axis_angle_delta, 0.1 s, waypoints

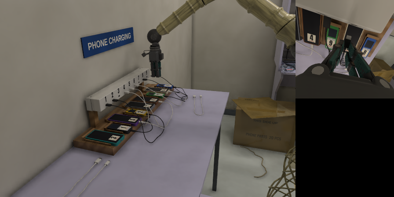R 748 -623 964, -1 1 -100, -47 -88 0, 15. Base. Camera 901 800 1356, -6 -93 -36, -100 8 -5

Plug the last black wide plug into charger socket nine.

position: 0.9 -0.4 -0.2; rotation: -0.46 -0.83 0.32 0.6; gripper: 0.0
base: 0.1 0.0 0.1
